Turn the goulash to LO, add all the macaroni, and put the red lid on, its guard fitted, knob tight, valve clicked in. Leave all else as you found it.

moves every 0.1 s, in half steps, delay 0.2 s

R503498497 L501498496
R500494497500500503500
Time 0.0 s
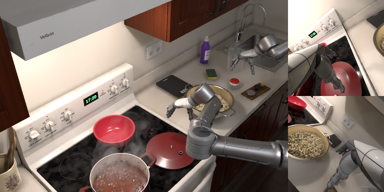C538 R643756644500600500413500549104t509490633i525612635m507613635r489613631e740663608 L547775563500600500587500451104t509510633i525388635m507387635r489387631e553720461

R486486501501496508500
R469472508503492518500e508522518
R451454514504486532500e519536524
R437436515505480544500e527552533
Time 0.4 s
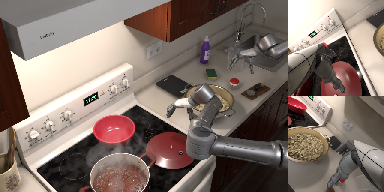C538 R637752646490599501411491545104t509490633i525612635m507613635r489613631e741665609 L547775562500600500587500451104t509510633i525388635m507387635r489387631e553720461

R433422514505474549500e529570543 L501498498
R434414504506466555500e528586550
R438414489507458556500e521600555
R448428471507450551500e507610559
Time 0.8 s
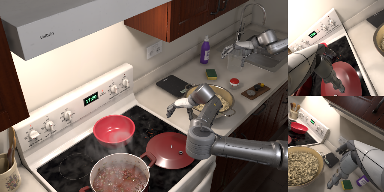C538 R623737649459591499412461528104t509490633i525612635m507613635r489613631e747677617 L547775563500600500587500451104t509510633i525388635m507387635r489387631e553720461

R460448455506444545500e493618560
R471476441507440535500e476620559
R479504429509438523500e457618556
R486534424512438510500e441610550
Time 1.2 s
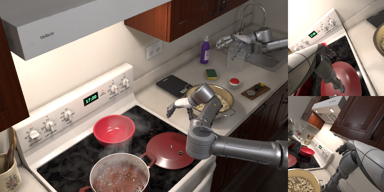C538 R612725638435573479428432486104t509490633i525612635m507613635r489613631e746699628 L547775563500600500587500451104t509510633i525388635m507387635r489387631e553720461

R489556427513440500500e429598542
R491570431515444492500e425586535
R493572441516450485500e420572529
R495570451516458482500e422556523
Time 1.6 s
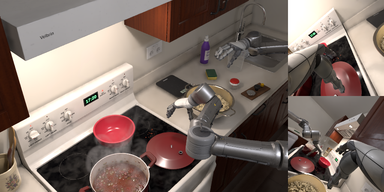C538 R610738623449577462441436451104t509490633i525612635m507613635r489613631e734719637 L547775563500600500587500451104t509510633i525388635m507387635r489387631e553720461

R496562462513466482500e429544515
R497544473510476485500e445532508
R499526483509486489500e461518506
R502510491
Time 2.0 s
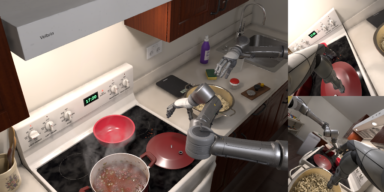C538 R609750616467585459447447434104t509490633i525612635m506613635r489613631e721729640 L547775563500600500587500451104t509510633i525388635m506387635r489387631e553720461

R502500494501498498500
hold
hold
hold
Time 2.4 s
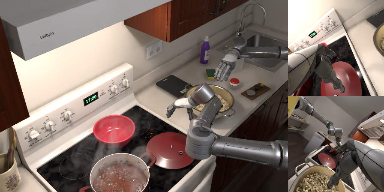C538 R610752616470587460448450431104t509490633i525612635m506613635r489613631e719729640 L547775563500600500587500451104t509510633i525388635m507387635r489387631e553720461

hold
hold
R502496494
hold
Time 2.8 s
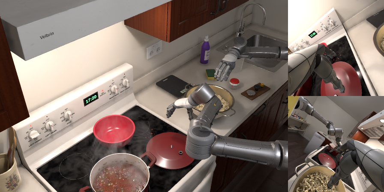C538 R610752616470587460448450431104t509490633i525612635m506613635r489613631e719729640 L547775563500600500587500451104t509510633i525388635m507387635r489387631e553720461

hold
hold
hold
L500498494497504503500
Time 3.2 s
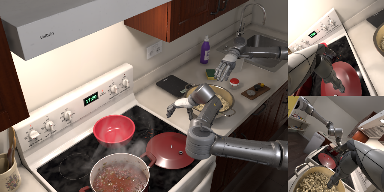C538 R610752615470587460448450431104t509490633i525612635m506613635r489613631e719729640 L547775563500600500587500451104t509510633i525388635m507387635r489387631e553720461

L495500490492512506500
L490500487487518510500
L486500483481526516500
L481502479475532520500
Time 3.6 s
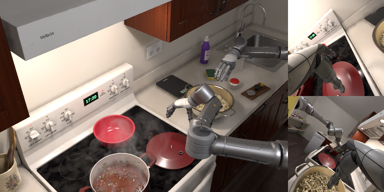C538 R610752615470587460448450431104t509490633i525612635m506613635r489613631e719729640 L546776561496600494583500444104t509510633i525388635m507387635r489387631e553719461

R503496497 L477502475468538522500e502484504
L472500471462544526500e502482501
R501498496 L466496469457550529500e501480498
L461492466451554529500e501480498
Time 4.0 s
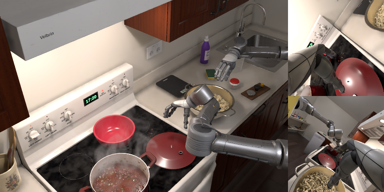C538 R610751615470587460448450431104t509490633i525612635m506613635r489613631e719729640 L538776555470591473560496420104t509510633i525388635m507387635r489387631e553714460

L455488464447556531500
L452486461443556533500
L449480461440556533500e504472498
L446476464436558532500e504476498
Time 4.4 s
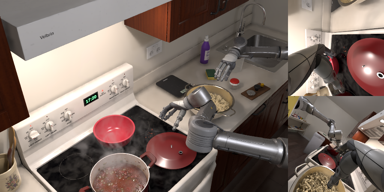C538 R610752615470587460448450431104t509490633i525612635m506613635r489613631e719729640 L527772547436565459527469409104t509510633i525388635m507387635r489387631e554708459

L446472467434558531500e504476498
L448468468434554531500e506472500
L451468471436550529500e506472500
L454466477435548526500e506474500
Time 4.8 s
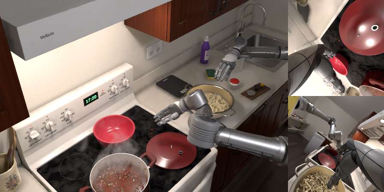C538 R610752615470587460448450431104t509490633i525612635m506613635r489613631e719729640 L515766541411533467504435424104t509510633i525388635m507387635r489387631e555702458

L459468480438544523500e506478500
L463470482442538521500e506480500
L469472484449534519500e506480500
L473476485454530516500e504484498
